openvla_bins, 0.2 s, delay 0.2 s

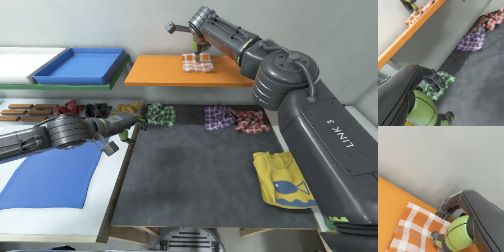R 40 -313 648, 2 42 91, 11 -90 41, 23, tips 15 28 124, 23 66 125, 6 66 125, -10 40 66, -21 39 59. L -190 31 542, 13 47 87, -49 79 -35, 45, tips 15 -16 124, 23 -77 125, 7 -76 125, -10 -40 66, -21 -39 60. Base. Camera 610, 0 -66 -75

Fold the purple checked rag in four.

128 124 125 135 130 127 59 128 128 128 128 128 128 128 128 128 128 128 128 128 128 128 128 128 128 128 128 128 120 128 128 128 128 128 128 128 128 128 128 128 128 128 128 128 128 128 128
